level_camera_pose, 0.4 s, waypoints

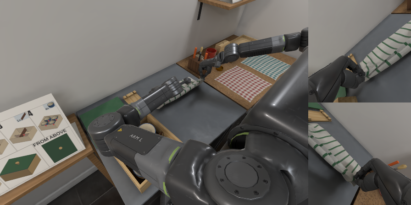R 300 603 748, 0 100 1, -76 0 65, 0, tips 15 39 124, 24 49 125, 6 50 124, -10 43 56, -22 41 51. L 23 604 535, 0 100 0, 54 0 -84, 0, tips 17 -38 124, 25 -50 126, 6 -45 124, -10 -43 56, -22 -42 51. Base. Camera 692, -1 75 66, 100 2 0
R575651437500600501424500565000t500500500i500500500m500500500r500500500l500500500 L506651384500600500554500416000t500500500i500500500m500500500r500500500l500500500 B500500500

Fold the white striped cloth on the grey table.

R587658423500600500424500565000t506538478i493480489m499484489 L517659369500600500554500416000t504461478i491522489m498516489l501501501
